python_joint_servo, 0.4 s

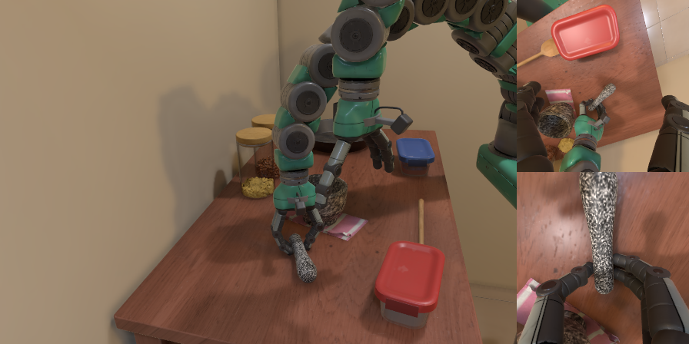R joints -13 17 -9 18 22 18 3, 634 76 18, -3 11 -99, 98 22 0, 21, tips 0 -19 146, 12 20 146, -12 19 147. L joints -12 5 11 25 -24 22 -114, 532 196 222, 0 0 -100, 64 77 0, 126, tips 0 89 137, 12 -88 138, -12 -88 138. Camera 607 798 520, 13 -90 -41, -99 -11 -6
right.servo_j([-0.228, 0.305, -0.165, 0.319, 0.383, 0.311, 0.045])
right.gripper.move(0.021)
right.move_thumb(0.000, -0.019, 0.146)
right.move_index(0.012, 0.020, 0.146)
right.move_middle(-0.012, 0.019, 0.147)
left.servo_j([-0.202, 0.088, 0.195, 0.437, -0.412, 0.381, -1.995])
left.gripper.move(0.126)
left.move_thumb(0.000, 0.089, 0.137)
left.move_index(0.012, -0.088, 0.138)
left.move_middle(-0.012, -0.088, 0.138)

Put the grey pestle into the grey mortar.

right.gripper.move(0.004)
right.move_thumb(0.000, 0.018, 0.123)
right.move_index(0.012, -0.011, 0.131)
right.move_middle(-0.012, -0.011, 0.131)
left.move_thumb(0.000, 0.090, 0.136)
